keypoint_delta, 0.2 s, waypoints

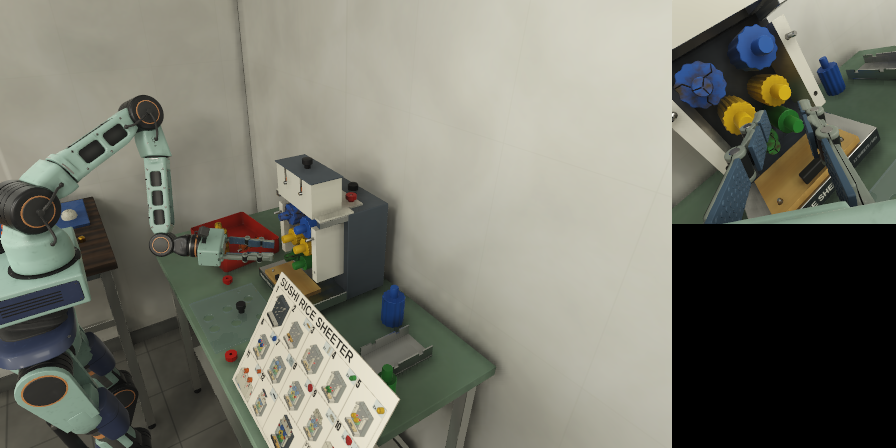R -199 660 1061, 99 12 8, 5 25 -97, 37. Base. Camera 841, 0 48 88, 100 0 0

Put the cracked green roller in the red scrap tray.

R502516492490508525505481523 B500500500
